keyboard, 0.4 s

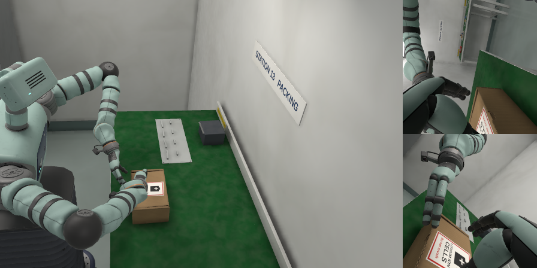R -126 970 947, 4 93 38, 8 -38 92, 74, tips 13 -5 105, 18 82 106, 4 82 105. L -198 997 1010, 58 81 -12, -10 22 97, 81, tips 13 10 103, 18 -88 105, 4 -90 105. Base. Camera 1123, 6 59 80, 99 -11 0

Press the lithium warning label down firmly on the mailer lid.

R> d28 r22 s63 z7 index 0 4 -1 L> d13 r23 w80 k3 e3 j7
